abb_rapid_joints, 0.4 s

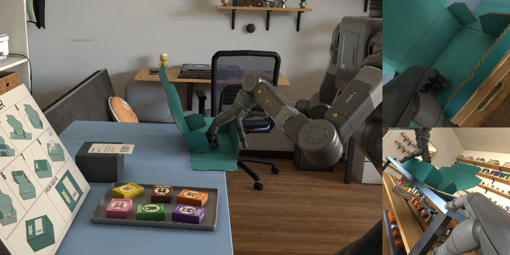R joints 4 27 13 76 111 -77 -93, 423 -288 821, 37 64 -67, 34 58 74, 91, tips 15 -5 125, 23 100 126, 6 103 126, -10 40 66, -21 39 59. L joints 41 24 -53 111 28 -89 43, 435 48 880, -9 2 -100, -96 28 10, 81, tips 15 8 124, 21 -84 125, 4 -90 124, -12 -84 122, -27 -86 109. Torso joints 324. Base. Camera 517 1486 1341, 2 -96 -27, -100 -3 3
T_ROB_R: MoveAbsJ [3.7,27.1,12.7,76.3,110.7,-76.6,-92.7], vmax, fine, tool0;
T_ROB_R: g_MoveTo 91.5;
T_ROB_R: Set_thumb [15.0,-5.1,124.8];
T_ROB_R: Set_index [23.2,99.6,126.3];
T_ROB_R: Set_middle [6.1,103.1,126.0];
T_ROB_R: Set_ring [-9.9,40.0,65.8];
T_ROB_R: Set_little [-21.4,39.2,59.4];
T_ROB_L: MoveAbsJ [41.4,24.2,-53.1,111.0,27.6,-89.2,43.2], vmax, fine, tool0;
T_ROB_L: g_MoveTo 80.5;
T_ROB_L: Set_thumb [14.9,8.2,124.2];
T_ROB_L: Set_index [20.8,-84.2,124.9];
T_ROB_L: Set_middle [3.9,-90.5,124.1];
T_ROB_L: Set_ring [-12.3,-83.8,121.8];
T_ROB_L: Set_little [-27.2,-85.6,109.5];
Set_torso [324.1];
Set_base [0.0,0.0,0.0];

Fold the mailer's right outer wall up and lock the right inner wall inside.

T_ROB_R: MoveAbsJ [14.0,31.5,6.8,74.1,112.1,-86.6,-87.0], vmax, fine, tool0;
T_ROB_R: g_MoveTo 72.7;
T_ROB_R: Set_thumb [14.9,8.2,126.7];
T_ROB_R: Set_index [23.0,95.5,126.8];
T_ROB_R: Set_middle [6.1,97.9,125.5];
T_ROB_R: Set_ring [-9.8,39.9,60.5];
T_ROB_R: Set_little [-20.0,39.2,55.1];
T_ROB_L: MoveAbsJ [41.6,23.3,-53.4,107.9,28.9,-89.5,42.5], vmax, fine, tool0;
T_ROB_L: g_MoveTo 66.1;
T_ROB_L: Set_thumb [14.9,-3.0,125.4];
T_ROB_L: Set_index [20.9,-79.7,124.7];
T_ROB_L: Set_middle [4.0,-88.0,124.9];
T_ROB_L: Set_ring [-12.4,-81.4,121.8];
T_ROB_L: Set_little [-27.3,-83.9,109.1];
Set_base [0.0,-0.1,0.0];
